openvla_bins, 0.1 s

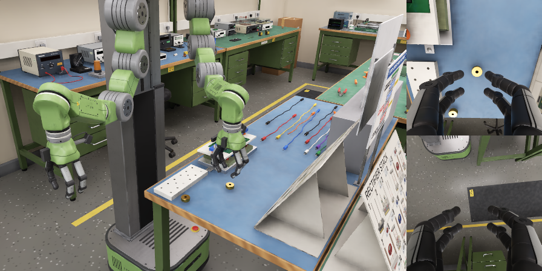R -377 143 946, -3 90 43, 77 30 -57, 49, tips 18 -33 147, 18 33 147, -18 32 146, -18 -32 147. L 87 114 1152, -2 90 44, 81 28 -52, 37, tips 18 26 146, 18 -27 146, -18 -27 146, -18 27 147. Base. Camera 1472, 3 -90 -43

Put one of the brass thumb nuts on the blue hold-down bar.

128 128 128 128 128 128 100 128 128 128 128 128 128 128 128 128 128 128 128 128 135 129 128 128 128 76 128 128 128 128 128 128 128 128 128 128 128 128 128 128 128
